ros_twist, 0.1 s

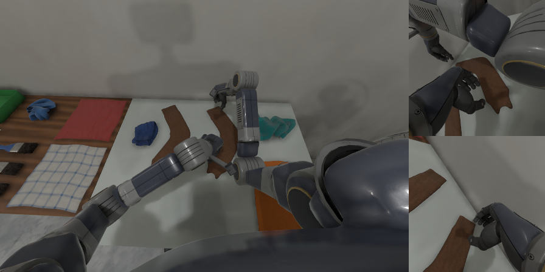R 586 -243 902, 2 0 -100, 99 13 2, 36, tips 15 21 124, 21 72 126, 4 72 125, -13 73 122, -27 75 110. L 340 -131 888, 1 -2 -100, -69 72 -2, 34, tips 15 -22 124, 21 -71 125, 4 -72 125, -13 -72 122, -28 -74 109. Base. Head -17 57. Camera 102 -17 1431, 52 -16 -84, -29 -96 0

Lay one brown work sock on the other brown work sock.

right_twist: {linear: {x: -0.006, y: -0.015, z: 0.000}, angular: {x: 0.00, y: 0.00, z: 0.00}}
right_gripper: {position: 0.036}
right_thumb: {thumb_x: 0.000, thumb_y: 0.000, thumb_z: 0.000}
right_index: {index_x: 0.000, index_y: 0.000, index_z: 0.000}
right_middle: {middle_x: 0.000, middle_y: 0.000, middle_z: 0.000}
right_ring: {ring_x: 0.000, ring_y: 0.000, ring_z: 0.000}
right_little: {little_x: 0.000, little_y: 0.000, little_z: 0.000}
left_twist: {linear: {x: -0.006, y: -0.013, z: 0.000}, angular: {x: 0.00, y: 0.00, z: 0.00}}
left_gripper: {position: 0.034}
left_thumb: {thumb_x: 0.000, thumb_y: 0.000, thumb_z: 0.000}
left_index: {index_x: 0.000, index_y: 0.000, index_z: 0.000}
left_middle: {middle_x: 0.000, middle_y: 0.000, middle_z: 0.000}
left_ring: {ring_x: 0.000, ring_y: 0.000, ring_z: 0.000}
left_little: {little_x: 0.000, little_y: 0.000, little_z: 0.000}
cmd_vel: {linear: {x: 0.000, y: 0.000}, angular: {z: 0.00}}
head: {pan: 0.00, tilt: 0.00}
